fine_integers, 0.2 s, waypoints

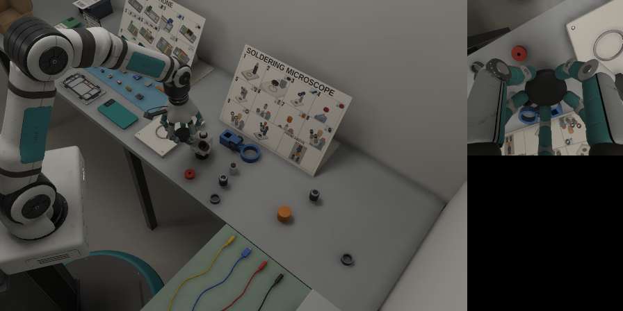R 473 257 914, 0 -1 -100, 71 70 0, 51, tips 0 -33 146, 32 -10 146, 20 28 146, -20 27 146, -31 -10 146. Base. Camera 386 -641 1930, 17 59 -79, 97 -26 2
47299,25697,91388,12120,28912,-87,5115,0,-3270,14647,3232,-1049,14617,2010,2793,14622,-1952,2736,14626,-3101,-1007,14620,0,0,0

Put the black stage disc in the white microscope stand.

44640,31059,89835,13166,28519,29,3675,0,-2417,14362,2055,-681,14186,1214,1769,14187,-1198,1715,14189,-1961,-635,14201,1,7,5
